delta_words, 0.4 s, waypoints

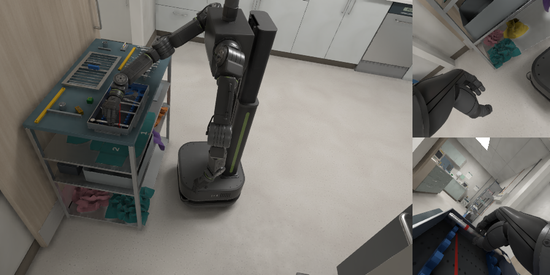R -317 918 935, -7 82 -57, -10 -57 -81, 7, tips 13 28 105, 20 47 105, 5 48 105, -9 34 51, -18 33 47. L 122 1273 858, 25 97 3, 96 -26 12, 30, tips 13 -18 105, 18 -61 105, 3 -60 105, -10 -61 102, -23 -62 92. Base. Camera 1807, 8 72 69, 99 -11 0

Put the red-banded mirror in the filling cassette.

R down 5 away 1 cw 1 tipright 1 close 7t500505499i500497499m500498499r500500500l500500500 L right 0 close 1t500500499i500501500r500500500l500500500 B500500500
